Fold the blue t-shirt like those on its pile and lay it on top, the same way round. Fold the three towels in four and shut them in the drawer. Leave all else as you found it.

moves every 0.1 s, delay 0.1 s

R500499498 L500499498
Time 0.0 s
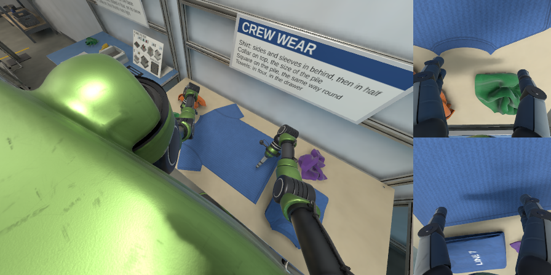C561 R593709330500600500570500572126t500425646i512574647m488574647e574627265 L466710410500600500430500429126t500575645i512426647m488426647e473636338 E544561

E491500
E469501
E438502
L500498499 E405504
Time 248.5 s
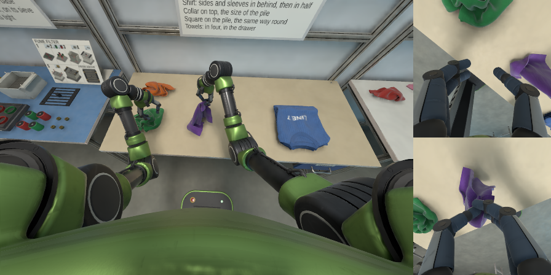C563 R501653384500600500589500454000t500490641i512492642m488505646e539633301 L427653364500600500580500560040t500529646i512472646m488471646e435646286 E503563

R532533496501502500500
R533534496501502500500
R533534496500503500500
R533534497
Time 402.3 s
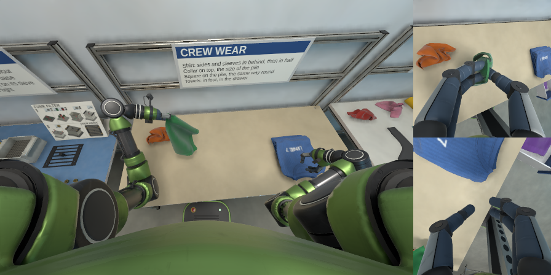C560 R639685312500600500553500415025t500478646i512521647m488521646e576653257 L449640360535581548593474476000t500510644i512497646m488498645e436651273 E500560

hold
hold
hold
hold
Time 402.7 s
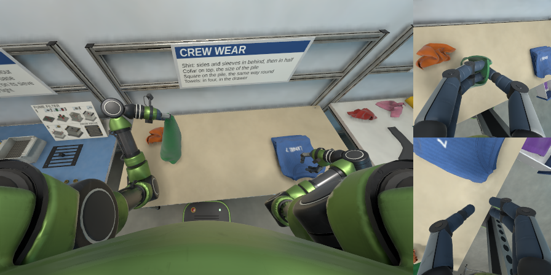C560 R639685312500600500553500415025t500478646i512521647m488521646e575653256 L449640360534581547594475476000t500510644i512497646m488498645e436651273 E500560

hold
hold
hold
hold
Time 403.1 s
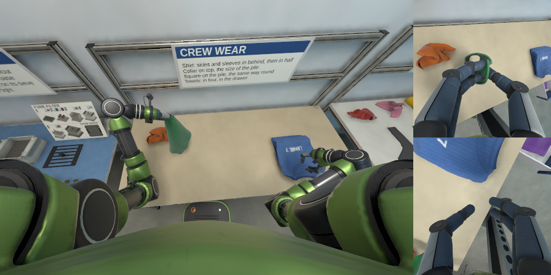C560 R639685312500600500553500415025t500478646i512521647m488521646e576653257 L449640360535581547594474476000t500510644i512497646m488498645e436651273 E500560

hold
hold
hold
hold
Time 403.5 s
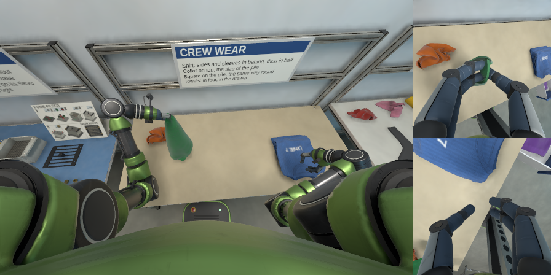C560 R639685312500600500553500415025t500478646i512521647m488521646e576653257 L449640360535581547594474476000t500510644i512497646m488498645e436651273 E500560

hold
hold
hold
hold
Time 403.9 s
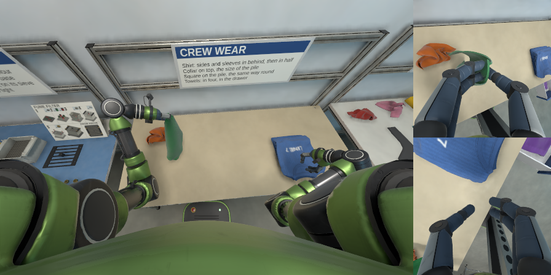C560 R639685312500600500553500415025t500478646i512521647m488521646e576653257 L449640360535581547594474476000t500510644i512497646m488498645e436651273 E500560

hold
hold
hold
hold
